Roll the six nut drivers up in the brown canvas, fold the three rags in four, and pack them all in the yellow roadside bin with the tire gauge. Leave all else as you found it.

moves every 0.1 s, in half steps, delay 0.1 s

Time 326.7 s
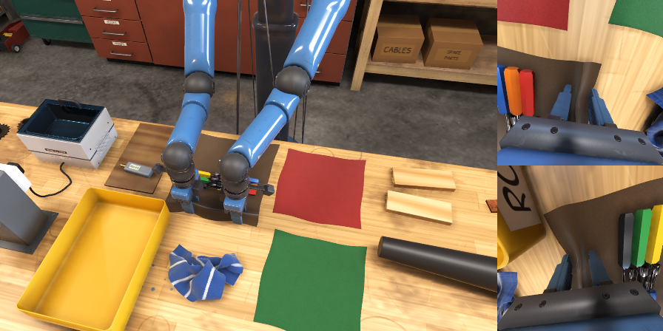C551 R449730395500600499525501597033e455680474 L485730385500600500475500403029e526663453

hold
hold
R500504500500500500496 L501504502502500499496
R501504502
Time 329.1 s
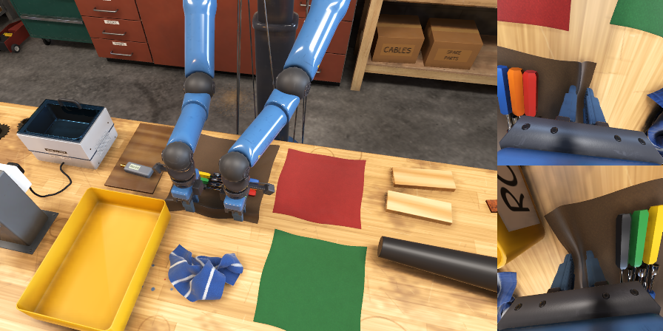C551 R449730395500600499525501597025e455681475 L485730386500600500475500403015e526664454

R502504504 L502504504
R502504504 L500504504500500500493
R501502506 L501504506500500500493
R501502508 L503502507
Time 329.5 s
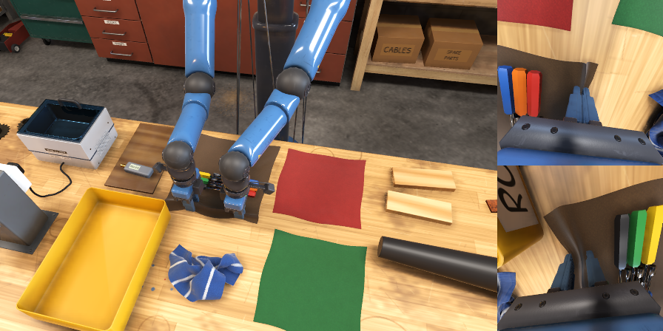C551 R449730396500600499525501597017e455682476 L485730387500600500475500403003e527665455

R502502504500500500492 L502502505502500499495
R501502502502500499492
hold
R500502500500500500495 L500502500500500500500
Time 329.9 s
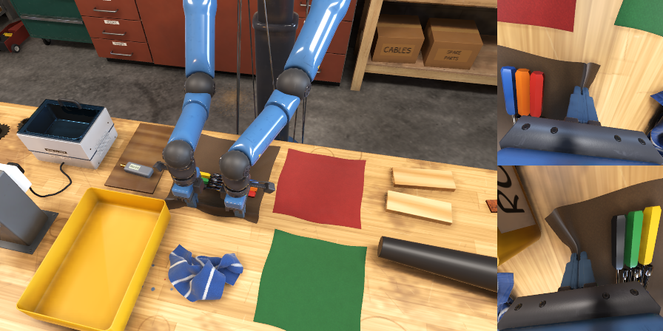C551 R449730397500600500525500597005e455682476 L486730387500600500475500403002e527666455

hold
hold
hold
R501494502 L501494502
R501484502 L502484505
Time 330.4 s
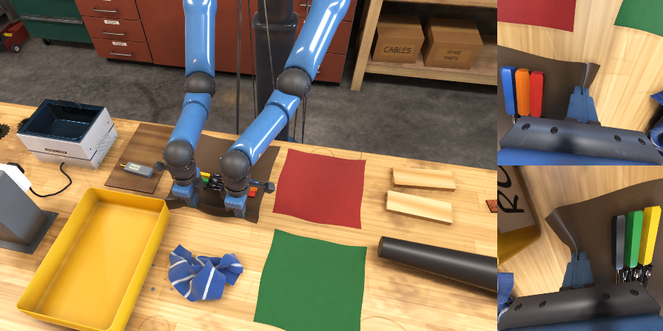C551 R449730397500600499525501597002e455682476 L486730387500600500475500403002e527666455

R502478504 L501480506
R500478504 L501478506
R501478508496500502500 L501476506496500500500
R501478508491500504500 L501478508490500502500
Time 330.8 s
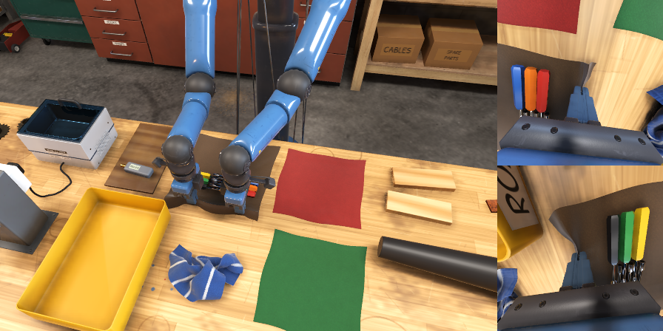C551 R449725398500600498525502597002e455683477 L486725388500600499475499403002e528669457

R502478510490500502500 L502480510488500503500
R503478512490500502500 L503478512490500502500
R504480514488500503500 L504480514490500502500
R504484514488500503500 L505484515490500502500
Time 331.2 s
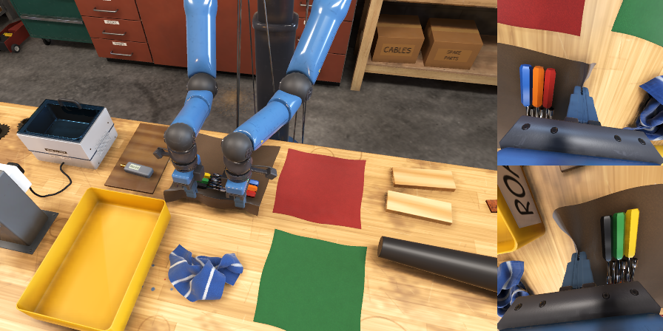C551 R450721400497599490525511596002e456687482 L487721391498600490475490404002e530676463

R503484516490500502500 L505484515488500503500
R503484516490500502500 L505484515488500503500
R505488515488500503500 L504488518488500503500
R505490517486500504500 L504490518488500503500
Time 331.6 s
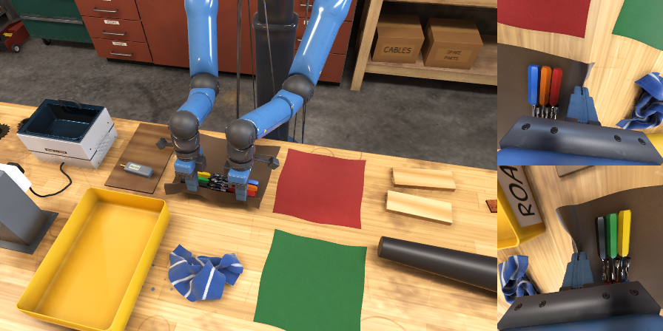C551 R451718404495598481525519595002e457691488 L487718394495598482476481405002e533682469

R504490518486500504500 L504492518487500501500
R504492520486500504500 L504492518486500502500
R504496520486500504500 L504494518486500504500
R506498519486500504500 L506496519486500504500
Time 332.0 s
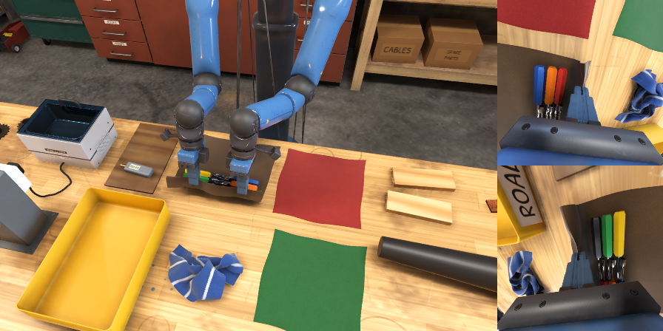C551 R452716408493595471524530592002e458695496 L488716398493596472476471407002e536688476

R505498517488500503500 L506498519486500504500
R504498518488500503500 L504500518486500504500
R504500518486500504500 L503502516488500503500
R504502518486500504500 L505502515488500503500
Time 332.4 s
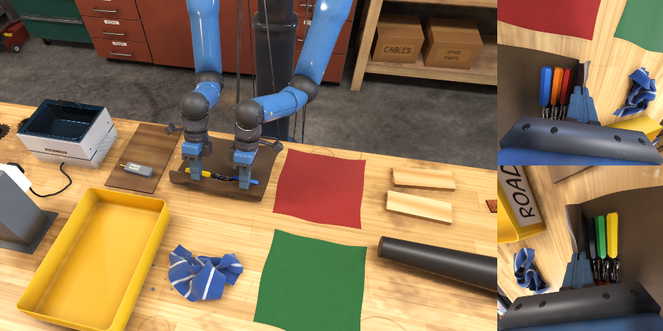C551 R453716412490592462523539589002e459699505 L489716402490592463477461411002e539693483

R505504515486500504500 L505504517486500502500
R505504515486500504500 L504504518486500502500
R505506515484500503500 L503506516486500504500
R504508514484500503500 L503508512485500505500
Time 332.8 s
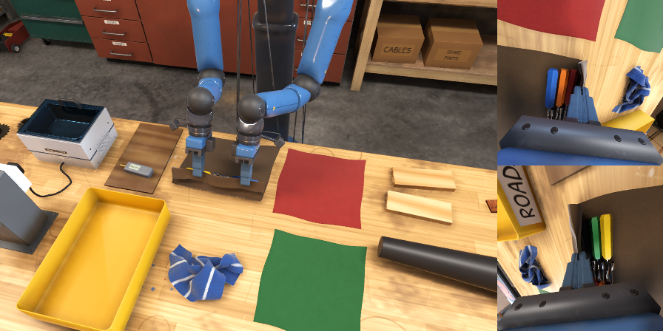C551 R454717415488587452522549584002e460702514 L490717406488588453478452415002e543697491

R503508512485500505500 L503510512484500503500
R503508512485500505500 L503508512484500503500
R502508510484500503500 L504508509485500505500
R501508508484500503500 L503508507485500505500
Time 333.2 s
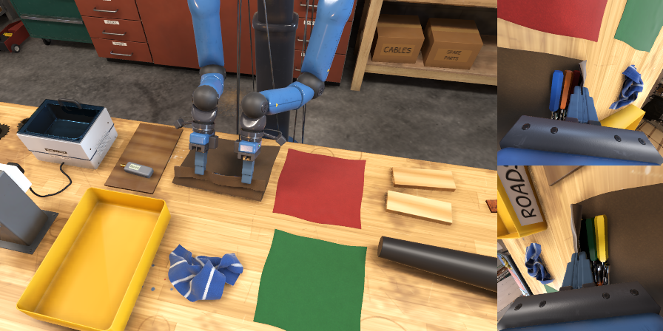C551 R455719417485580442520559578002e460703524 L491719408486581443480441421002e548700498

R501508506485500505500 L501508508485500505500
R501508506485500505500 L501506506485500505500
L502504504490500502500
R501502502
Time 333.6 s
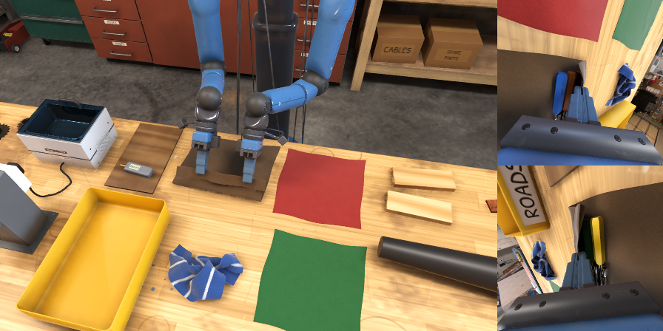C551 R455720419483574435519567572002e459704532 L491720409484575435482433428002e552702503

hold
hold
hold
hold
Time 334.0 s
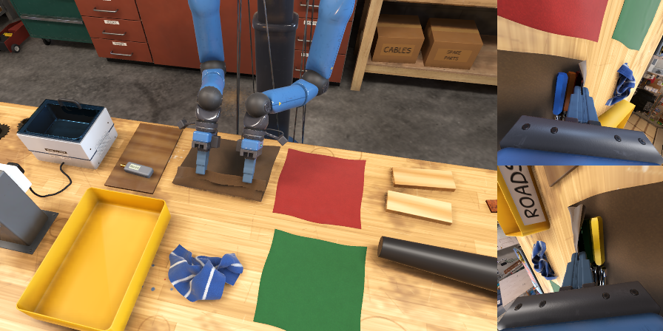C551 R455721419483574435519567572002e459704532 L491720409484575435482433428002e552702504

R502500504494500501500 L500502504494500501500
R501504508488500503500 L501504506488500503500
R502506510486500504500 L502506510486500504500
R501504508486498504510 L502504510486500504510
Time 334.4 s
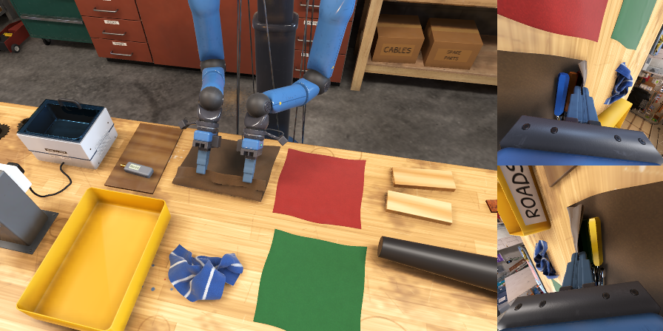C551 R455721420482569430518572567002e459704537 L492721410483570431483428432002e555703507

R501498502490500502507 L502498504492500501507
R499494498496500502515 L501496497498500501515
R499492494500500500500 L498494495
R499494494500500500514 L498494495500500500518
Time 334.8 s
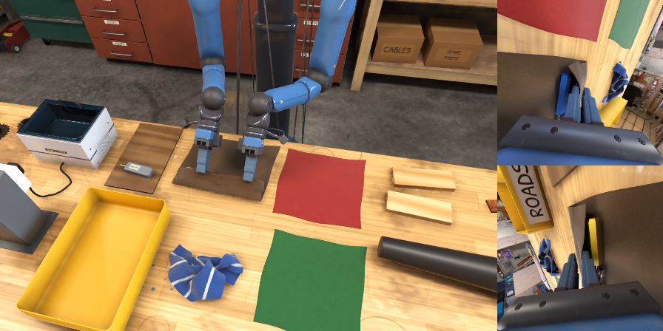C551 R455721420481566428516575564008e459704539 L492721411482567428484426435013e556703508

R500492496500500500500 L499492494
R499492498 L500492496
hold
hold
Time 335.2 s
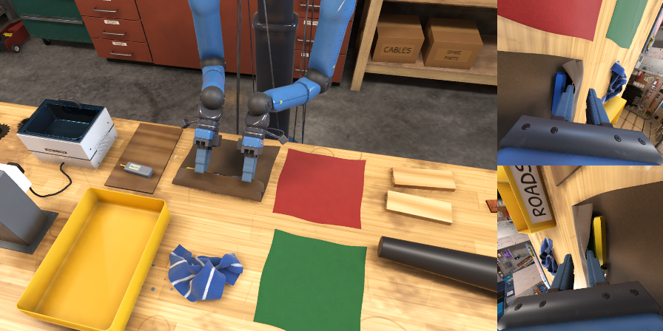C551 R455719419481566428516575564026e459704538 L491719410482567428484426435026e555703507

R500500500
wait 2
R500502500500500500494 L501502502500500500494
R501506502500500500488 L501506502500500500488
R501508502 L499508503
R502508504500500500474 L499508503500500500474
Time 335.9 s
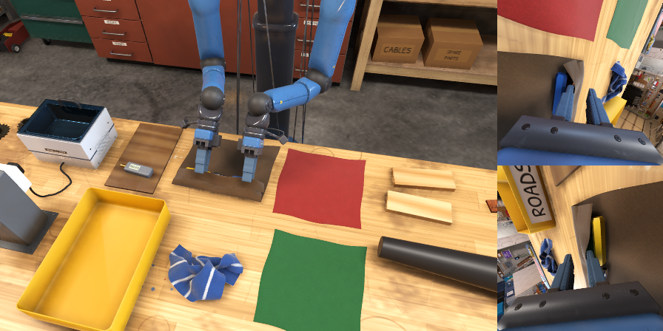C551 R455720419481566428517575564025e459704538 L491720410482567428484426435026e555703508

R502508504 L502506504
R502506504 L502506504
hold
hold
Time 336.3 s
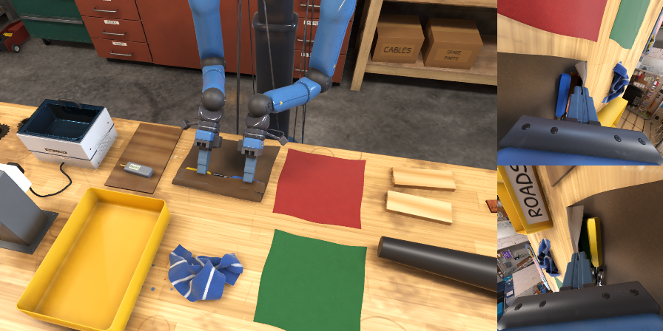C551 R455722420481566428517575564002e459704539 L492722410482567428484426435002e556703508

hold
hold
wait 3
R498496496505500498500 L499494498505500498500
R497490493512500497500 L499490494510500498500
